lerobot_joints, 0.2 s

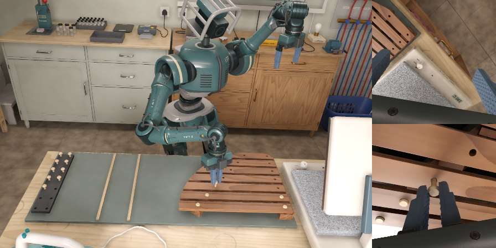R joints 53 46 -42 94 60 -104 40, 517 -304 86, 14 -2 -99, 14 99 0, 15. L joints 152 19 -122 75 -35 102 -135, 414 117 451, 1 0 -100, 0 100 0, 110. Torso joints 408. Base. Camera 1175 -984 952, -66 52 -55, 59 81 5
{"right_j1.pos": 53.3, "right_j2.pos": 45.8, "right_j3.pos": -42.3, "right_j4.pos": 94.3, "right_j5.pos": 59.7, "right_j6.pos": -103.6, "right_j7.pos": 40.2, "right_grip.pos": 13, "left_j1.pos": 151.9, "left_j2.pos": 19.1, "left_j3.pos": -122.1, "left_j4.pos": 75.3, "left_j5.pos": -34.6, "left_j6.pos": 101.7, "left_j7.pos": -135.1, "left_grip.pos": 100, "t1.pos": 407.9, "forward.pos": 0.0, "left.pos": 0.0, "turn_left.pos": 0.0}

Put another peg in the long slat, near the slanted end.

{"right_j1.pos": 52.9, "right_j2.pos": 45.8, "right_j3.pos": -42.3, "right_j4.pos": 94.2, "right_j5.pos": 59.5, "right_j6.pos": -103.2, "right_j7.pos": 40.2, "right_grip.pos": 0, "left_j1.pos": 151.9, "left_j2.pos": 19.1, "left_j3.pos": -122.1, "left_j4.pos": 75.3, "left_j5.pos": -34.6, "left_j6.pos": 101.7, "left_j7.pos": -135.1, "left_grip.pos": 100, "t1.pos": 407.9, "forward.pos": 0.0, "left.pos": -0.2, "turn_left.pos": 0.0}
